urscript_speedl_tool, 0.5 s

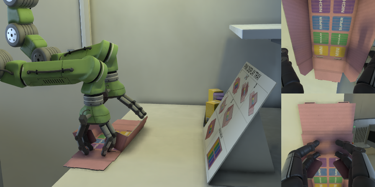R -149 387 968, 1 100 0, -97 1 25, 41, tips 19 -30 146, 18 27 146, -18 28 146, -18 -33 147. L -97 348 1154, 11 99 -2, -96 11 24, 126, tips 18 101 127, 18 -102 129, -18 -102 129, -18 103 128. Base. Camera 405, -1 21 98, 100 2 0

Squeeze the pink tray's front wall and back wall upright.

speedl(in_tool([0.000, -0.001, 0.000, 0.00, 0.00, 0.00]), a=5) # right
rq_move(171) # right
set_thumb([0.000, 0.000, 0.000]) # right
set_index([0.000, 0.005, 0.001]) # right
set_middle([0.000, 0.003, 0.000]) # right
set_ring([0.000, 0.004, 0.000]) # right
speedl(in_tool([0.001, -0.008, 0.026, -0.22, 0.00, 0.01]), a=5) # left
rq_move(0) # left
set_thumb([0.000, 0.000, 0.000]) # left
set_index([0.000, 0.000, 0.000]) # left
set_middle([0.000, 0.000, 0.000]) # left
set_ring([0.000, 0.000, 0.000]) # left
set_base([0.000, 0.000, 0.000])
